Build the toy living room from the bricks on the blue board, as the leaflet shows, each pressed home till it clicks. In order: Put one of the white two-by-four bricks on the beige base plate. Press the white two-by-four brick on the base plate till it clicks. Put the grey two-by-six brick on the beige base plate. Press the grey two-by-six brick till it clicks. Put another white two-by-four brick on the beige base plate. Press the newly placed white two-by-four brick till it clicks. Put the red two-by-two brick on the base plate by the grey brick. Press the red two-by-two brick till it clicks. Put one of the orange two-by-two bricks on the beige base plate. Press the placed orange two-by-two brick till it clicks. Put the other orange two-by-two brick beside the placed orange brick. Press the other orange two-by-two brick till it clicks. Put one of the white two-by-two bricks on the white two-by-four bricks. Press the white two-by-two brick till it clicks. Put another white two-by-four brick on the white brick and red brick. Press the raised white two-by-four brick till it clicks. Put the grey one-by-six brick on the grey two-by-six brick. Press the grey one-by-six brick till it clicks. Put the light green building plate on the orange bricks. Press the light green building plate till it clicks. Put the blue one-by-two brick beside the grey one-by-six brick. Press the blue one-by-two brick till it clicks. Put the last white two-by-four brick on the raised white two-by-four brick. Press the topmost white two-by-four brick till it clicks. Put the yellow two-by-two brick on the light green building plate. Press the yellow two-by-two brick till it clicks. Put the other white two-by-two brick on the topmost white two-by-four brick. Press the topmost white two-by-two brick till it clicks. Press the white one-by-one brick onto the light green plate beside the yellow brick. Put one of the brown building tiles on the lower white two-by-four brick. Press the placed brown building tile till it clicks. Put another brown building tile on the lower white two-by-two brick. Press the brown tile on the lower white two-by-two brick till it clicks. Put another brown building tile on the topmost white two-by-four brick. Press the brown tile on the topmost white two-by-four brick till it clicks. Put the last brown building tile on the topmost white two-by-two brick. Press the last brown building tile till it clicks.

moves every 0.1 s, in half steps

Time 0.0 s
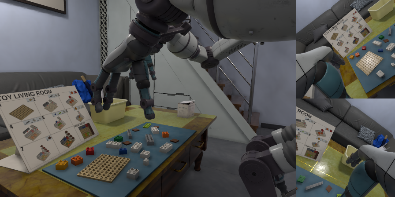C509 R492511501500600500417500556119t521486652i530630654m506630655e596482563 L485523363500600500582500443119t521513652i530370654m506370654e591476272

hold
hold
Li501500500m501500500
Li503500500m502500500
Lm503500500
Li503499500
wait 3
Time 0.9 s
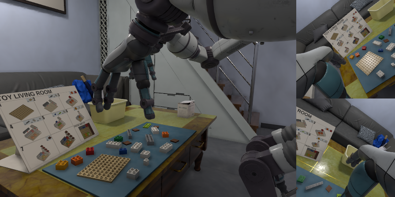C509 R492511501500600500417500556119t521486652i530630654m506630655e596482563 L485523363500600500582500443119t521514652i534370653m509370654e591476272

R502500503 L502500503i500503501
R514500512500496500500t500503501i500497501m500496500 L508504517t500497501i500506501m500504500
R532500526500492500500t500507501i500493501m500493500 L516510538t500493501i500509501m500507500
R557502545500488500500t500510501i500490501m500490500 L526516568t500490501i500510500m500510500
R576502563500484500500t500511500i500489500m500489500e605484556 L533522593t500489501i500510500m500511500
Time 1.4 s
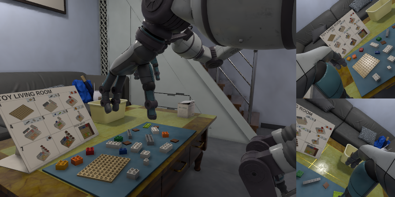C509 R500511507500600501414500551106t522495653i530620655m506622654e604482567 L488525372500600500583500444105t522505653i534381655m509378654e589478273

R590502575500480500500t500510500i500490500m500489500e631472563 L529528611501500502500t500490500i500511500m500511500
R598500579498480501500t500511500i500490500m500489500e646466560 L522530621t500489500i500511500m500511500
R597502577497480500500t500511500i500490500m500489500e652464551 L515528622501500502500t500489500i500511500m500511500
R591502574499480498500t500511500i500489500m500489500e646458540 L508526617t500489500i500511500m500511500
R582500568499480498500t500511500i500489500m500489500e635454528 L506522606t500489500i500511500m500511500e391526545
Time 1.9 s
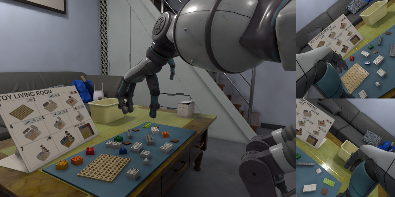C509 R523511526500600501406500535073t522511653i530604655m506605654e638474581 L493533402499600500583501444072t522489653i534398655m509395654e565486281

R576502560497484500500t500511500i500489500m500488500e624454521 L505520596t500490500i500511500m500512500e408534550
R572502558497484500500t500510500i500495500m500494500 L508518590t500491500i500505500m500511500e429552559
R573502560500484500500t500504500i500497500m500498500 L513520593503500500500t500492500i500505500m500505500
R578502563500484500500t500497500i500499500m500499500 L519520598t500498500m500503500
R584502567497482500500t500499500i500496500m500497500 L532524601t500497500i500502500
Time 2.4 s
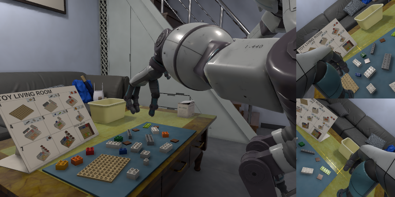C509 R542512541500600501402500521057t521519653i530596655m506597655e669462585 L496538426499600501583501444051t522478653i534408655m509407654e548502298

R591500577497480500500i500499500m500499500 L551532600501500502500t500498500i500502500m500503500
R597502582497478500500t501512499i500492499m500497499 L570544592t500500499i500500499m500501500
R601502584500478500500t500501500i500499500m500499500 L588554576t500499500i500500499
R603502582500478500500t500502500 L592568555i500499500
R603502582498478501500 L585586533e572540518
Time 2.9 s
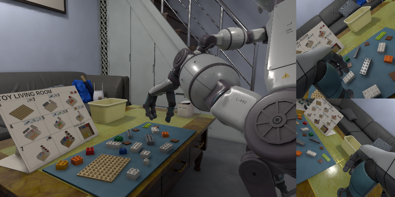C509 R567512562500600501400500502050t522523653i530593655m506594654e701441579 L515551445498600501583502444048t522477653i534408654m509408654e555524319

R600504582497480500500i500501500 L565600519e566524500
R596508580499480498500m500499500 L536606511e552514496
R587512572499480498500 L514598509e539510498
R570514560499484498500 L504574505e523504497
R554516547499488498500 L498546501501500502500e513502498
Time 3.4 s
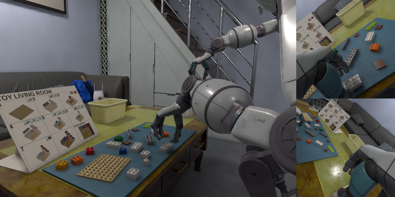C509 R588514579500600500401500486050t522523653i530593655m506593654e718424570 L521574448498600501583502444048t522476653i534408655m509408654e567528319

R543524537499490498500 L499522498
R535530529
R521534517500496500500
R509532506
R503520500
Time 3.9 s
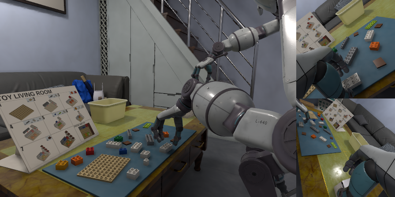C509 R594522584500600500402500481050t522523653i530593655m506593654e720423569 L521575448498600501583503444048t522476653i534408655m509408654e568528319

hold
hold
L495512506
L490522513
L490530513
L495528506
